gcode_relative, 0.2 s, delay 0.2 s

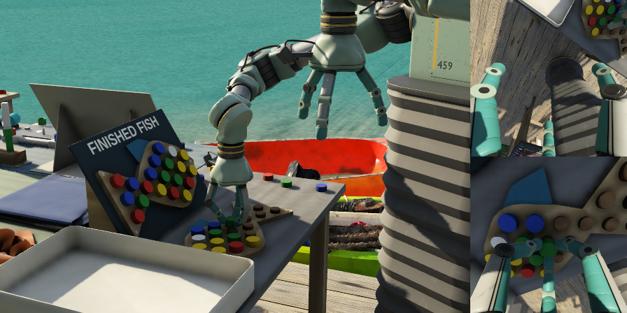R 445 -329 49, -1 -1 -100, -88 48 0, 23, tips 0 -20 145, 16 10 146, -17 10 146. L 453 -7 340, 0 0 -100, 0 -100 0, 142, tips 0 82 147, 71 -41 147, -71 -41 147. Base. Camera 1198 739 601, -56 -78 -30, -81 58 -1

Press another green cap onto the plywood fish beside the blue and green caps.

T1 G91 G1 X-0.3 Y-0.3 Z0.1 A0.0 B0.0 C0.0 S8.1
T2 G91 G1 X-0.4 Y-0.2 Z0.2
